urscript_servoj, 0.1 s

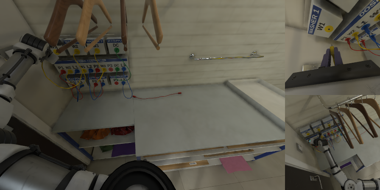R joints -76 107 80 71 -65 -52 15, 867 479 405, 74 51 -44, 0 -65 -76, 12. Torso joints 569. Base. Camera 253 -9 608, 74 -8 -67, -11 -99 0
servoj([-1.3238, 1.8748, 1.3936, 1.2437, -1.1305, -0.9151, 0.2619])
rq_move(227)
set_torso([0.569])
set_base([0.000, 0.000, 0.0000])

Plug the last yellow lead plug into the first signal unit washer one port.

servoj([-1.1975, 1.8672, 1.4127, 1.0794, -1.1331, -0.8929, 0.3283])
rq_move(255)
set_base([0.000, 0.000, -0.0002])
